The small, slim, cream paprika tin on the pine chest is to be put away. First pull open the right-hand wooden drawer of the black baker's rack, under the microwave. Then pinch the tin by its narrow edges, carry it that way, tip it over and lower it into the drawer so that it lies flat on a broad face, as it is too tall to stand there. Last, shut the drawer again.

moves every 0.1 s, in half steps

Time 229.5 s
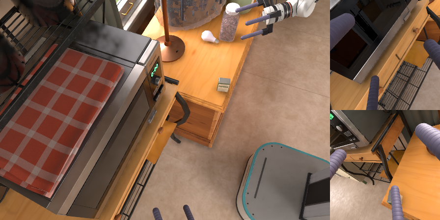C563 R571685439403515481478476594116e641580434 L490672260464518591590534529116e601645159

R503498501 L503498501
L498504508
L495514522499498498500
R502500499 L489528544499494491500
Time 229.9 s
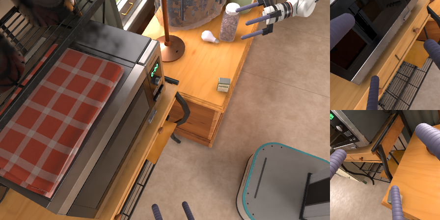C563 R571685439403515481478476594116e641579434 L489675263463519591590532530116e599645159

L485544568498488482496
L486550577495482473500
L490548576495474465500
L496546570496470463485
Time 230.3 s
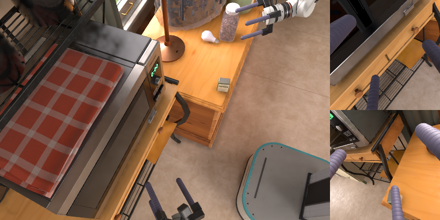C563 R571685439403515481478476594116e641580434 L486686280455530584589513544107e585636162

L501536556497474469500
L502524541499482479500
L503518531501486486500
L503516528499486487500
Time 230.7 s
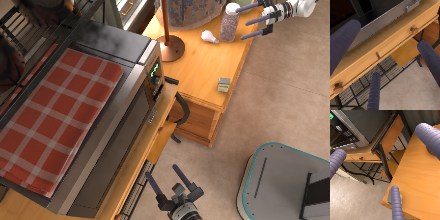C563 R571685439403515481478476594116e641580434 L486692289449538577583499556097e573629167

L503516528498486485500
L503516528498486485500
Re497500499 L504518530500484484485e457488529
L507526545502476480500
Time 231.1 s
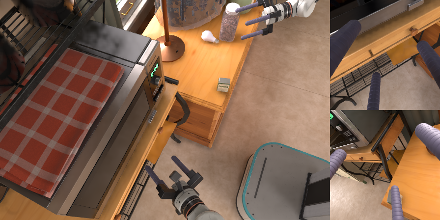C563 R571685439403515481478476594116e641579434 L486697296445546570575489566088e564625172

L510536562502468473500
L511538568501464471484e409488581
L514540569501460471500e413506588
Re497500499 L516540568502460473500e423524592
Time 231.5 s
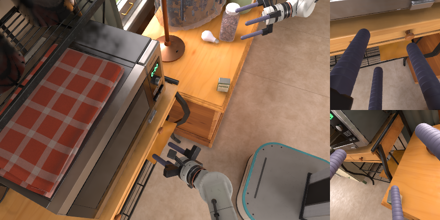C563 R571685439403515481478476595116e641579434 L489706312439558554549473583066e546623188

L516538565501460476486e434538595
L517538567504458479500e441552599
L517542569505458481500e451568607
L515544571504464484496e463570607
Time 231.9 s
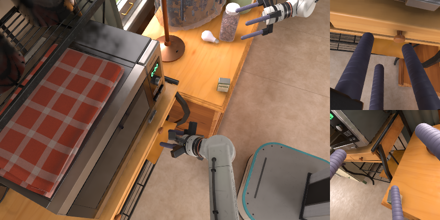C563 R571685439403515481478476595116e641579434 L492716328435567536516465592048e533635210

L512548573503474489500e470556605
L503544562501484495500e481540587
L493530539e491526555
R501496497 L491516515e497512525
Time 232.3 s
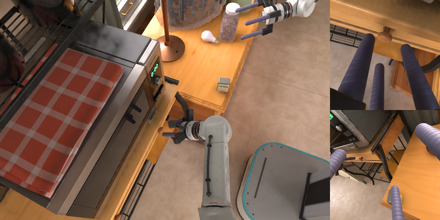C563 R571685439403515481478476595116e641579434 L492724340435570530505464593048e528644228

L496506500
hold
L501498497
hold
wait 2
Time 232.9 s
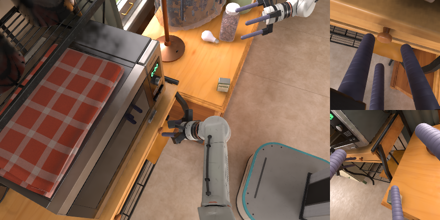C563 R571685439403515481478476595116e641579434 L492725340435569530505464593048e528645229

hold
hold
L491508501500500500497
L482520504500500500495
L475530508
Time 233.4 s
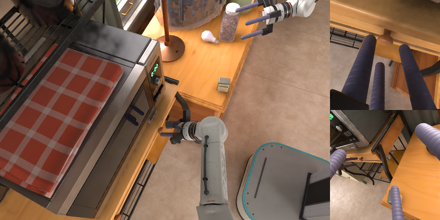C563 R571685439403515481478476595116e641579434 L489728341435570530505464593043e528646230

L470532512
L474528511
L479520508
L487512506
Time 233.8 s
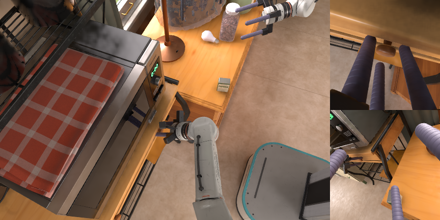C563 R571685439403515481478476595116e641579434 L483734343435570530505464593043e528649234

L494506501
L497502499
hold
hold
L501498497500500500473
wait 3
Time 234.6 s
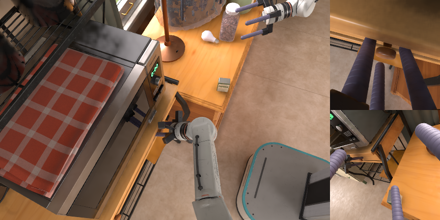C563 R571685439403515481478476595116e641579434 L482735344435570530505464593043e529650235

hold
hold
hold
hold
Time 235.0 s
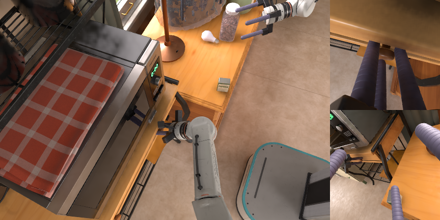C563 R571685439403515481478476595116e641579434 L482735344435570531505464593028e528650235

L506500494
L516500488
L532500480
L557500470
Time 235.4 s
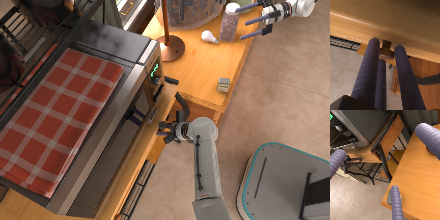C563 R571685440403515481478476595116e641579434 L484735343435570530505464593028e529650234

L575500461
L589500455
L596502450
L599502451
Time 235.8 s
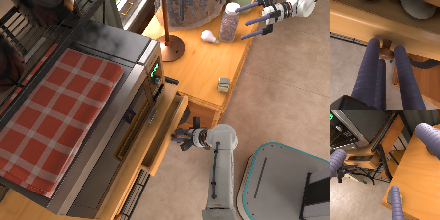C563 R571685439403515481478476595116e641579434 L501735335434569530505464593028e530649227

L599502451
L601502450
L601502450e511514477
L598502449
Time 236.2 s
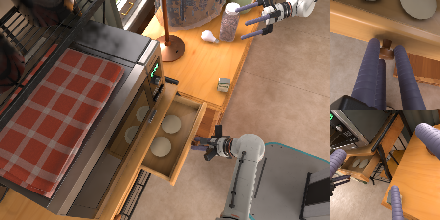C563 R571685439403515481478476595116e641579434 L521735326434569530505464593028e532651222

L593502453
L580502458
L568504465
L550504474
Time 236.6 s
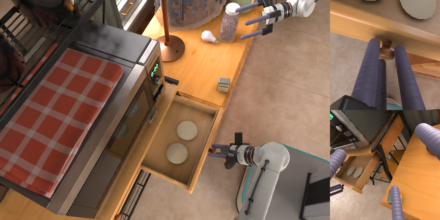C563 R571685439403515481478476595116e641579434 L537735318434569530505464593028e533653220

L535504481
hold
L513504490
L511504491
hold
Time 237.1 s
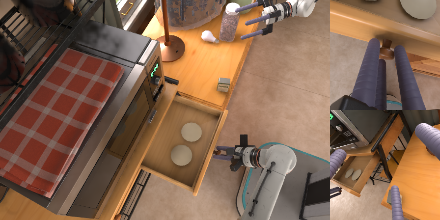C563 R571685439403515481478476595116e641579434 L540735317434569530505464593028e533654221

R500500496
R495514491503496498500
R490532487509492495500
R484550482519480486500
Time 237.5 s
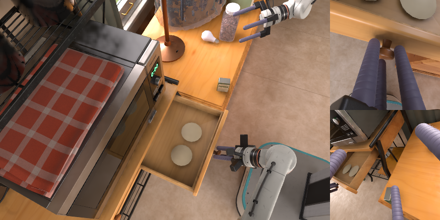C563 R569691438405519477472472592116e639582435 L540735317434569530505464593028e533654221

R482562478533466477495
R481564477538456474500
R484564477538450474489
R487562480538446477500
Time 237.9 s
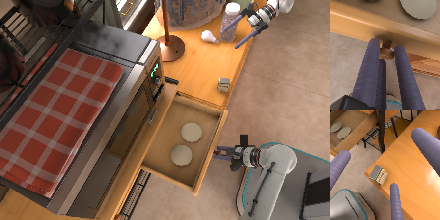C563 R565706434423545455437458565103e622585428 L540735317434569530505464593028e533654221

R489562481536444478493
R489562478532442480500
R491560477528440481493e431546460
R493560476525436483500e438554463
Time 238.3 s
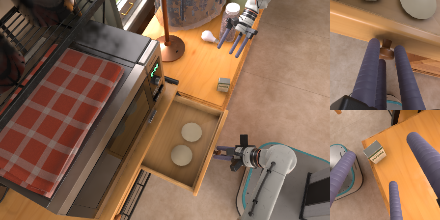C563 R562720430456567440411459519089e606593419 L540735317434569530505464593028e533654221

R494558475519438486495e437564459
R496558470513446487500e433574447
R495556465510456489500e444570450
R497542469506474494500e468548470
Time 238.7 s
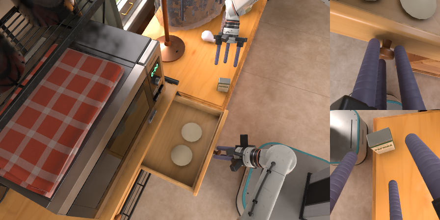C563 R560734423488575435408467479084e593607409 L540735317434569530505464593028e533654221

R500526477502490499500
R500512488
hold
hold
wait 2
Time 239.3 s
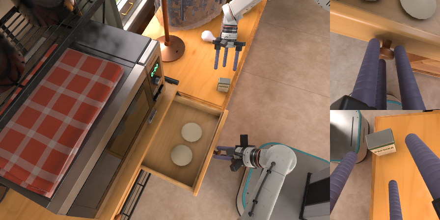C563 R560736421489575435408467477084e591610407 L540735317435569530505464593028e533654221

hold
R503494498
hold
R502494496
hold
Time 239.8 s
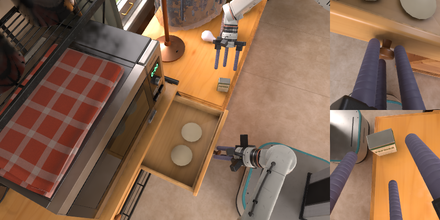C563 R560736421489575435408467478084e591610407 L540735317435569530505464593028e533654221

hold
R504510495
R505526490
R506536482502502499500
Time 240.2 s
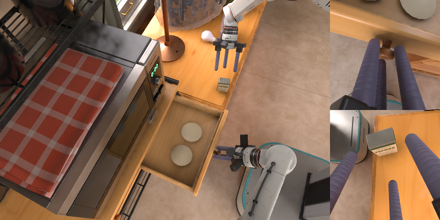C563 R561739420489575435408467478084e590612407 L540735317435569530505464593028e533654221

R504540476
R501538471501502502500
R497534469
R496526474
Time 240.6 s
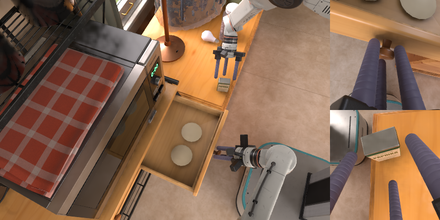C563 R561748415488575436408467479084e589617405 L540735317435569530505464593028e533654221

R497520480
R499512487
R501506490
hold
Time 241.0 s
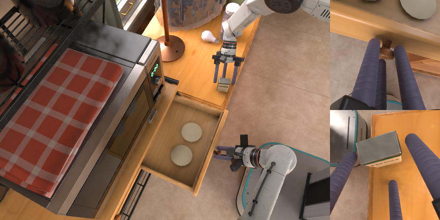C563 R560751412488576436408467479084e588620404 L540735317435569530505464593028e533654221

hold
R502498499500500500479
hold
hold
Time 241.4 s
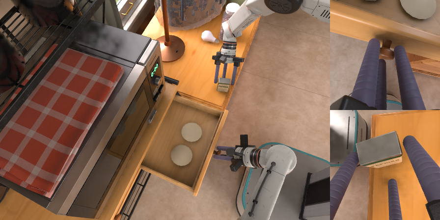C563 R560751412488576436408467479067e588620404 L540735317435569530505464593028e533654221

hold
R502494499e502502503
R502484499500500500496e504488502
R501472497e501480497
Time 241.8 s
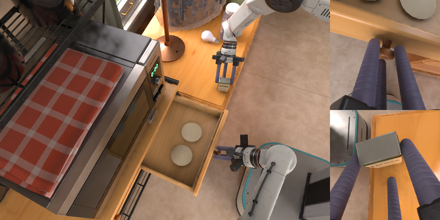C563 R560750412488576436408467479066e588618404 L540735317435569530505464593028e533654220

R501458497e500472496
R502450499e500464493
R502460499e499474491
R501474497e500488496
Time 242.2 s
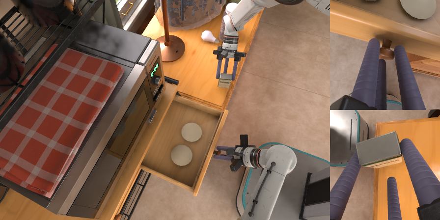C563 R560742412488576436408467479066e588611403 L540735317435569531505464593028e533654221

R502486499e502498503
hold
hold
hold
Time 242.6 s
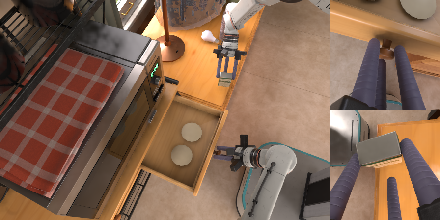C563 R560740412488575436408467479066e588609403 L540735317435569531505464593028e533654220

R500480496
R498460492501498502500
R489436486502492508500
R481422472503486517500e509432480
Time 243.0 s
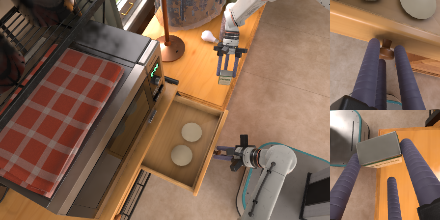C563 R559732410487576436409465476066e588602400 L540735317435569531505464593028e533654220

R469418458505474532500e515426482
R461424449508462544500e520430483
R457436444511456549500e523440491
R457446444512456551500e524450497
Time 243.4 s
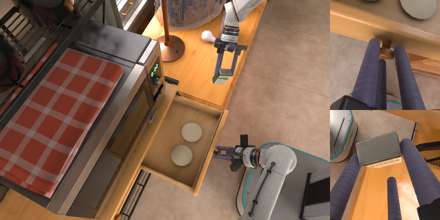C563 R550716400481576437434443452066e593585396 L540735317435569531505464593028e533654221

R455454446514456550500e522460498
R455460441515456552500e522468501
R453464439517456551500e518472503
R452466438519456550500e516478504
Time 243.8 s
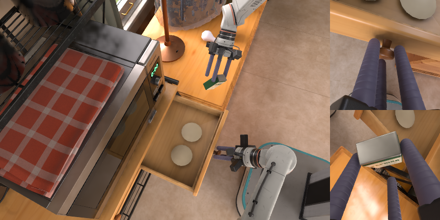C563 R540708387473574439480434428066e598576396 L540735317435569531505464593028e533654220

R451470439520456551500
R451474439520458551500
R450476437521458550500
R450480437526458550500e507504515
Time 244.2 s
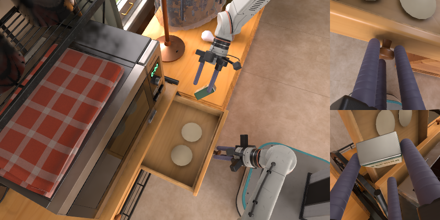C563 R528702373465572441530449420066e601573397 L540735317435569531505464593028e533654220

R449482435526458550500e504510521
R449484435526460550500e499518522
R450490437528460549500e495526522
R449494435529460548500e490536522
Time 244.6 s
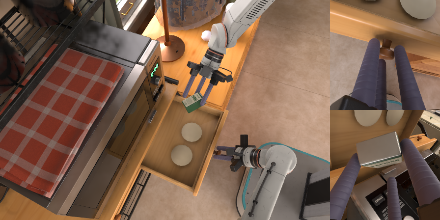C563 R516699359457570443568484429066e602576401 L540735317435569531505464593028e533654220

R446496435532460548500e486544523
R445504433533462546500e479556522
R440516424530466541500
R435530420526470535500
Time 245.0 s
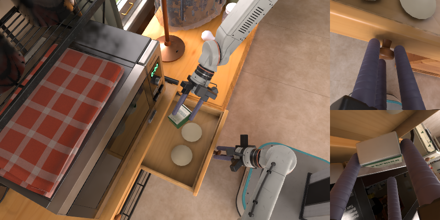C563 R503701344450568446585525453066e597586404 L540735317435569531505464593028e533654220

R446548435516482523500
R462562457
R481564481499500503500
R494560494
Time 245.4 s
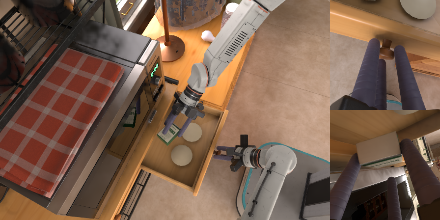C563 R493713333448567447585537463066e589602401 L540735317435569531505464593028e533654221

R499556503
R499554503
R499552503 L509504492
R498548501e495552499
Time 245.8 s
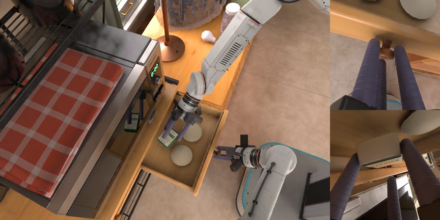C563 R492726334448567447585537463066e587614401 L540735317435569531505464593028e533654220

R500534500
R503520501
R503512501
R503510501
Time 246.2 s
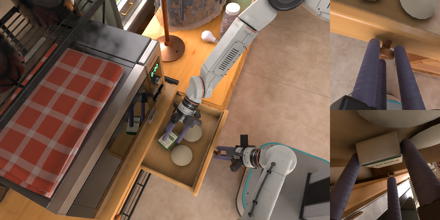C563 R491732334448567447585537463066e586621402 L540735317435569531505464593028e533654220

R503508501
hold
hold
R502498499500500500500
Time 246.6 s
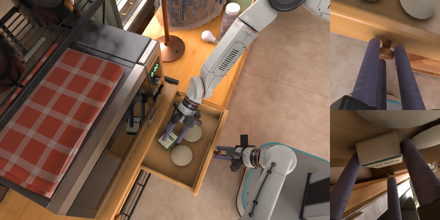C563 R491732334447567447585538463066e586621402 L540735317435569531505464593028e533654220

hold
hold
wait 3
R502496499
hold
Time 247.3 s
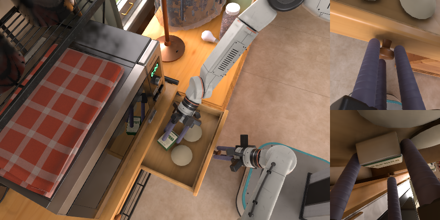C563 R491732334447567447585537463066e586621402 L540735317435569531505464593028e533654220

hold
R503498501500500500510
hold
hold
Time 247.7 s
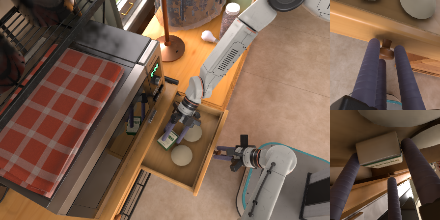C563 R491732334448567447585537463076e586620401 L540735317435569531505464593028e533654220

hold
R508490502
R516480507
R521462511
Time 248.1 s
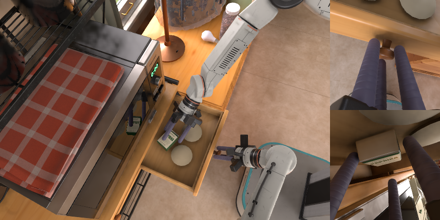C563 R492730335448567447585537463076e587619403 L540735317435569531505464593028e533654220

R527442514
R537436529500500500503
R548442552
R557452573500500500507
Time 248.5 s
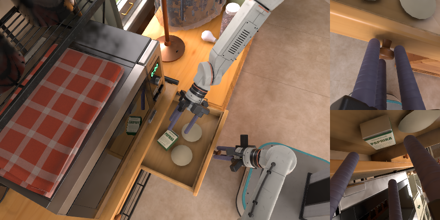C563 R500717342447567447585538463079e595607412 L540735317435569531505464593028e533654220

R563464591e557452552
R566472596500498500504e560456548
R565476599e557458540
R562478593499498498503e555460532
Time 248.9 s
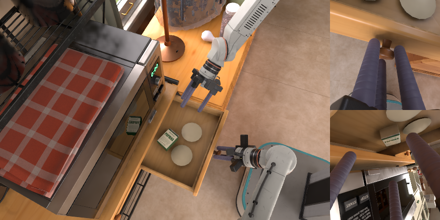C563 R514710363447566447585538463087e610597424 L540735317435569531505464593028e533654220

R558482587e547464523
R545484569502500499500
R529488543
R517492520
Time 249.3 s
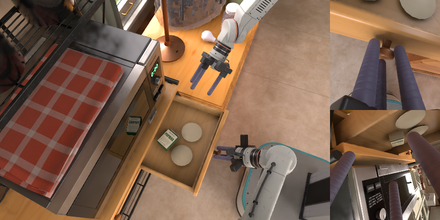C563 R523707378447566447585538463090e619591429 L540735317435569531505464593028e533654220

R509498506
hold
hold
hold
hold
